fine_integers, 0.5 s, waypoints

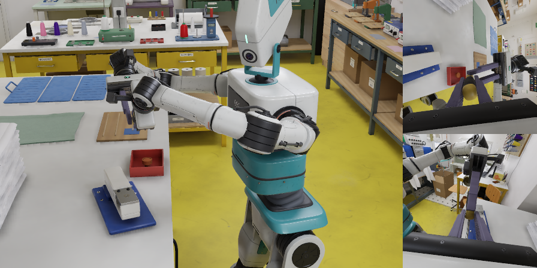R 468 9 230, -3 88 -47, 100 3 0, 27. L 468 34 238, 2 -81 -58, 1 -58 81, 29. Base. Camera 646 1449 791, -23 -89 -39, -97 26 -1
46796,898,22974,-15313,-15768,-9216,2688,46793,3410,23791,21922,217,160,2881,0,0,0

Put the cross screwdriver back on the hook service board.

46773,902,22970,-15310,-15773,-9211,971,46806,3417,23817,21912,219,171,5481,0,2,5
